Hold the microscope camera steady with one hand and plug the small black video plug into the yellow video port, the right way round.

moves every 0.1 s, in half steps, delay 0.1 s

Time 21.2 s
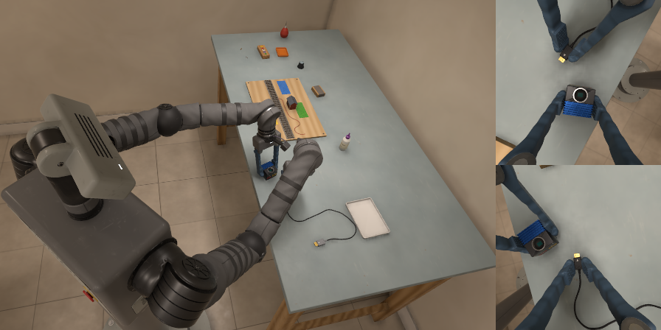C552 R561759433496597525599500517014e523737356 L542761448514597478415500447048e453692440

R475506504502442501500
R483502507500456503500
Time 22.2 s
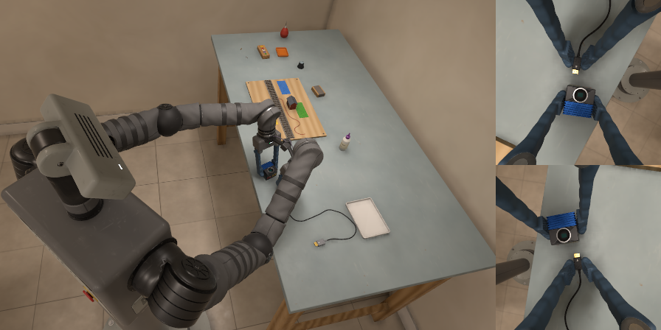C552 R555760434486597522585500553014e527735355 L542761448514597478415500447048e453692440

R484500518504496501500
R487500518
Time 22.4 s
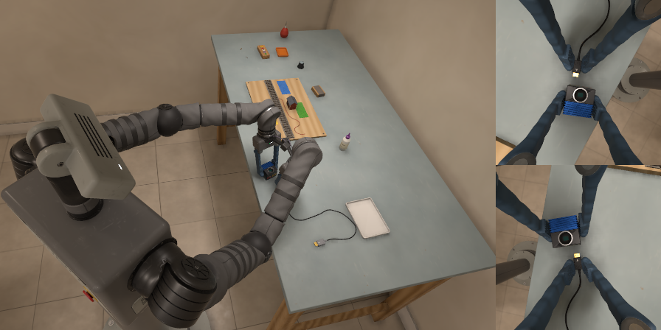C552 R554760435485596523584500554014e526735355 L542761448514597478415500447048e453692440

R488502516
hold
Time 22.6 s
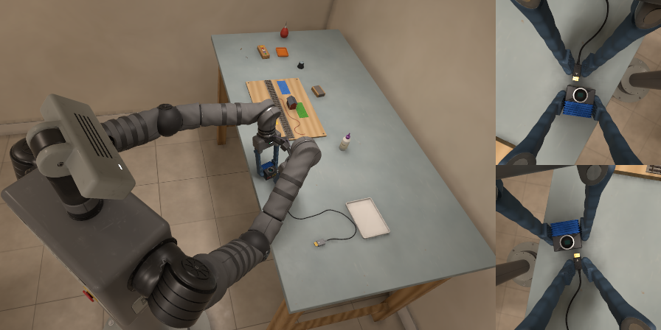C552 R553760436485596524583499555014e525735356 L542761448514597478415500447048e453692440

hold
hold
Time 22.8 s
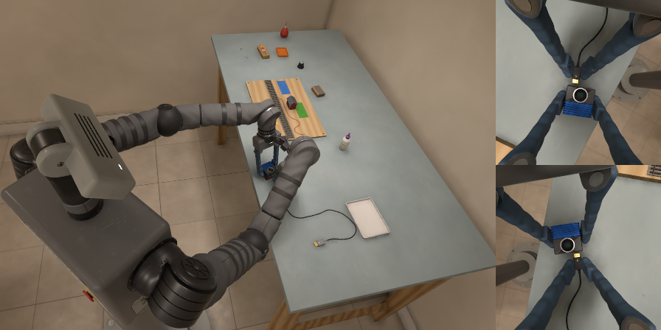C552 R552761437485596524583499555014e524735357 L542761448514597478415500447048e453692440

hold
R498498503
R497498505
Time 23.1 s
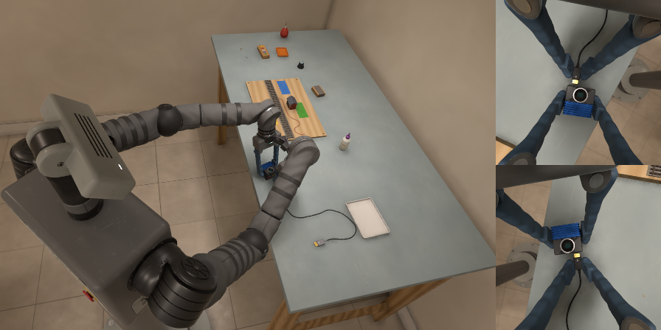C552 R552761437485596524583499555014e523735357 L542761448514597478415500447048e453692440

R495498507
R495500507
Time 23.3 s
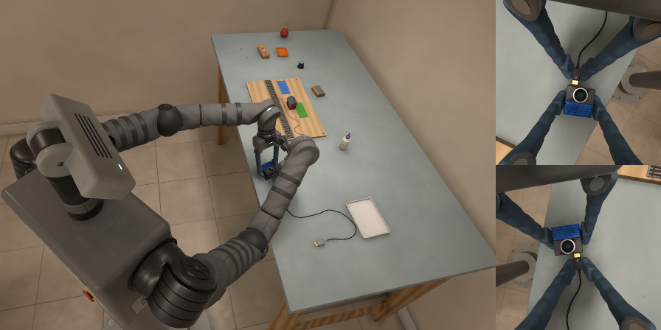C552 R552760438485596524583499555014e523735358 L542761448514597478415500447048e453692440

R494500505 L502504497
R493500507 L503502492498502499500
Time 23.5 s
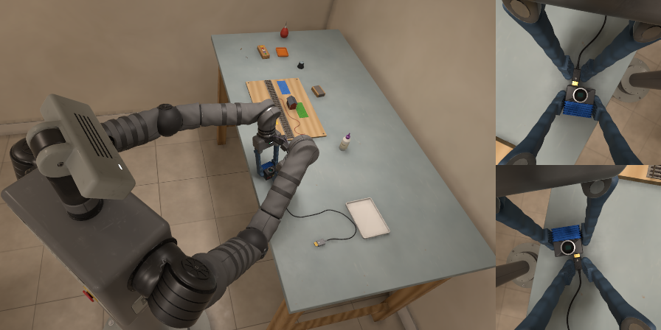C552 R552760438485596524583499555014e523735358 L542761448514597478416500447048e453692440

hold
R494500505500498503500
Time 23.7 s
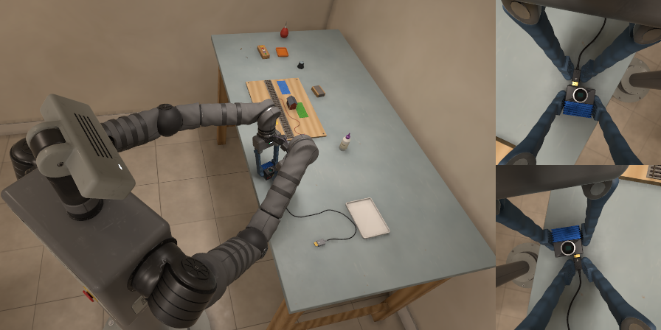C552 R552760438486596524584499555014e523735358 L542761448514597478415500447048e453692440

hold
hold
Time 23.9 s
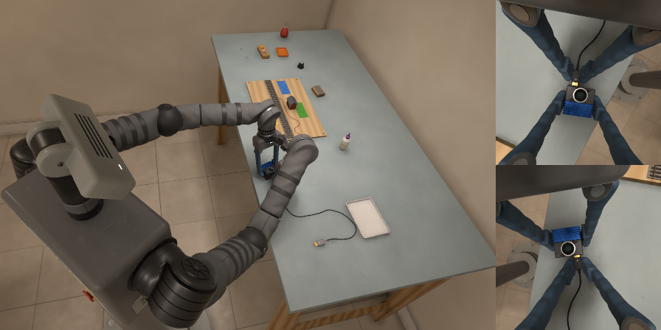C552 R552760438485596524583499555014e523734358 L542761448514597478415500447048e453692440

hold
R491498506 L506502487
R486498510 L507502483
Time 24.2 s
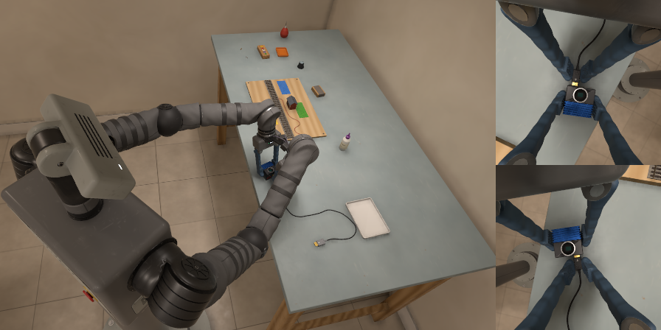C552 R552760438485596524583499555014e523734358 L542761448514597478415500447048e453692440

R484498513 L509502480496502499500
R478498517502498504500 L510502475
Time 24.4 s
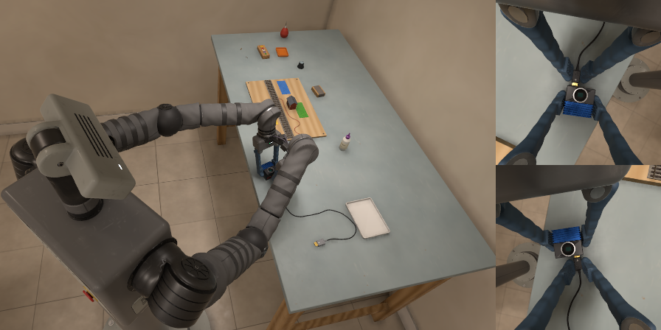C552 R551760439485596523583499555014e523734359 L542761448514597478415500447048e453692440

R478498517 L511500474496504499500
R478500517e493498507 L512500472
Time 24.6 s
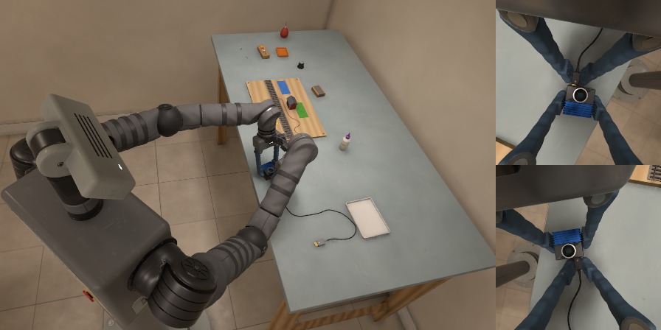C552 R551760439485596523583499555014e523734359 L542761447514597478415500447048e453692440

hold
L511502474
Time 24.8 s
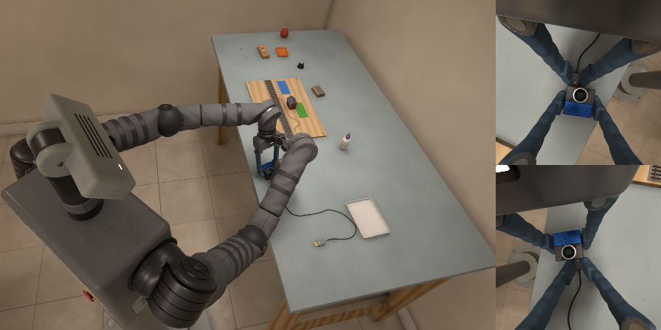C552 R551760439485596523584500555014e523734359 L542761447514597478415500447048e453692440

R486500510 L507502483497502498500
R493502507502498501500 L503502492498502499500
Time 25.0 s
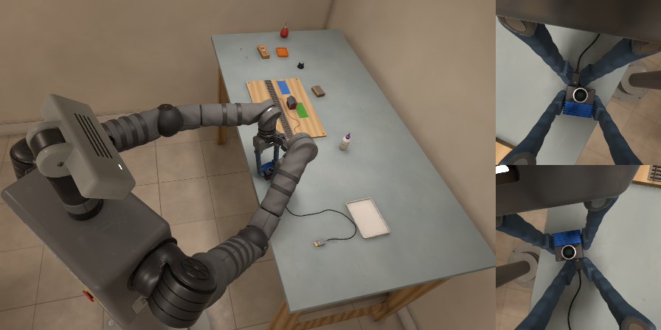C552 R551760439485596523583500555014e523734359 L542761447514597478415500447048e453692440

R498502503 L500504500498500499500
R503502500501500498500 L497504508500500500500
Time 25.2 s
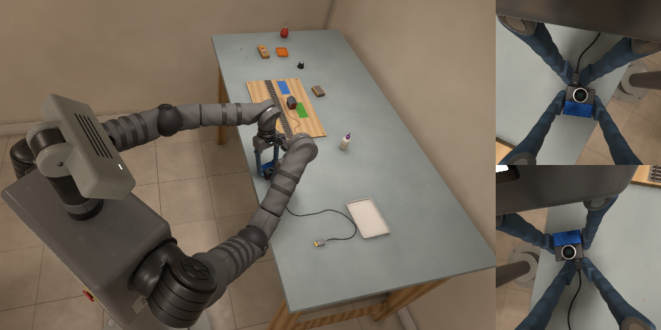C552 R551760439485596523583500555014e523734359 L542761447514597478416500447048e453692440

L499504509
R504504498
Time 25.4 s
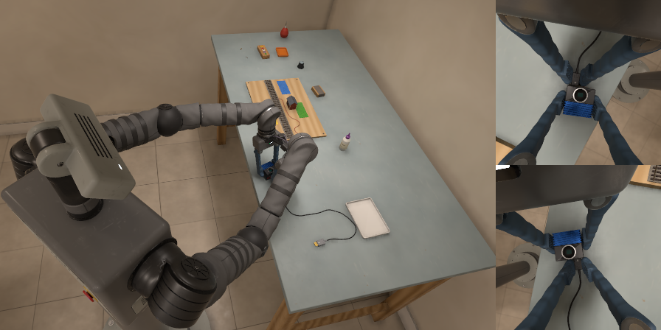C552 R551760440485596524583499555014e523734359 L542761448514597478415500447048e453692440

L497504508
hold
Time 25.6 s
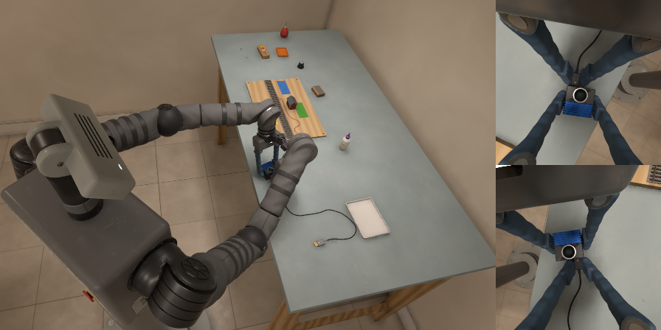C552 R551760440485596524583499555014e523734359 L542761448514597478415500447048e453692440

hold
hold
R501502498 L498504503
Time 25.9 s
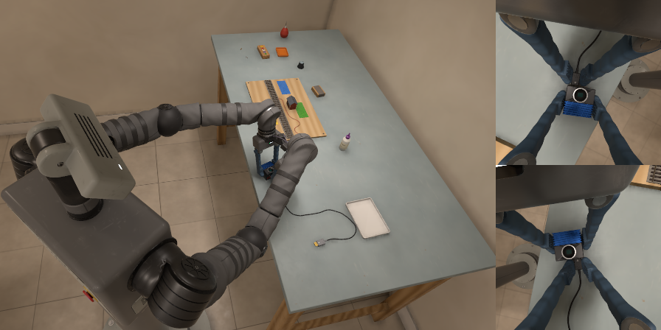C552 R551760440485596524583499555014e522734359 L542761448514597478415500447048e453692440

R500502500497500500520 L500504500500500500532
hold
hold
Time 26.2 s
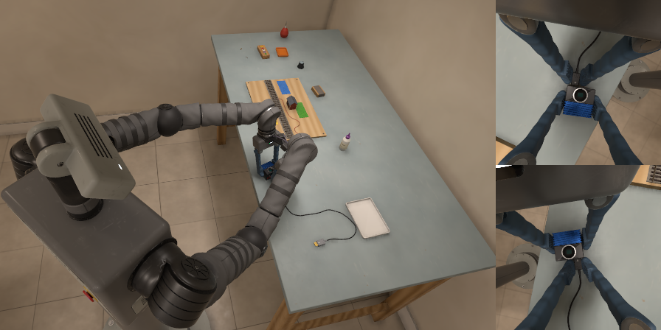C552 R551760440485596524583499555014e522734359 L542761448514597478415500447048e453692440

R500502500500500500500
hold
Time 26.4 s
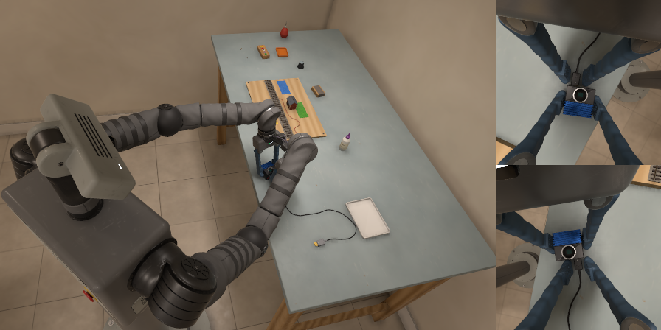C552 R551760440485596523583499555033e523734359 L542761448514597478415500447060e453692440

hold
R500498500 L500498500
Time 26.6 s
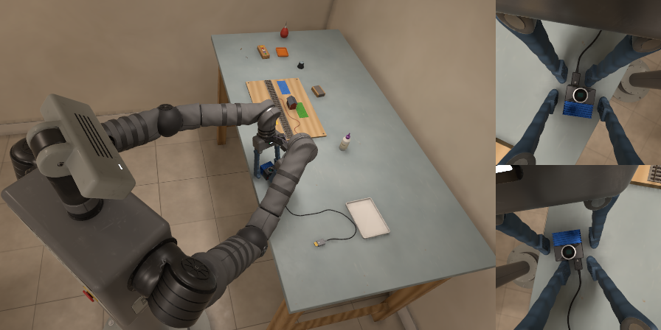C552 R551760440485596524583499555034e523734359 L542761448514597478415500447080e453692440

R502486497 L498486503
R509470491 L494472508
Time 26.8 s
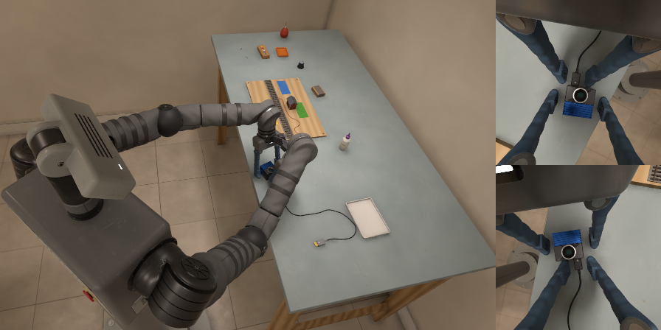C552 R551760440485596524583499555034e523734359 L542761448514597478415500447080e453692440

R522446483 L484448518
R536428477 L474430526e470474535
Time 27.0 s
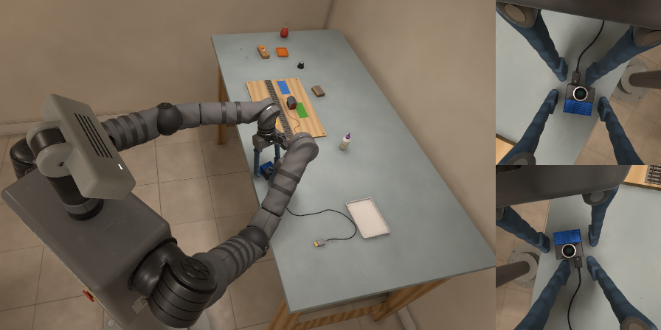C552 R551758439485596524583499555034e524734359 L542759448514597478415500447080e452691441

R552418471 L463420535
R562418468 L456418538
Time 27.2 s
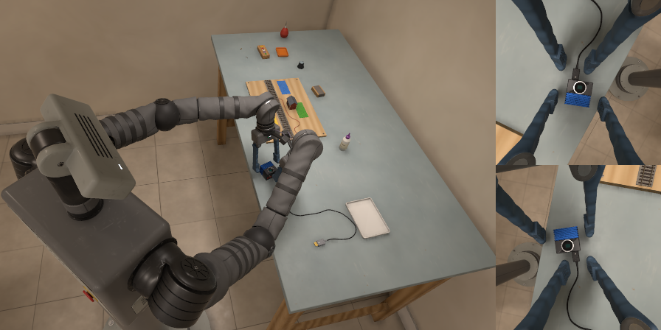C552 R554752437486596524583499555034e528732358 L540753450514597478415500447080e450689443

R566426469 L452426540
R561438472 L455436536
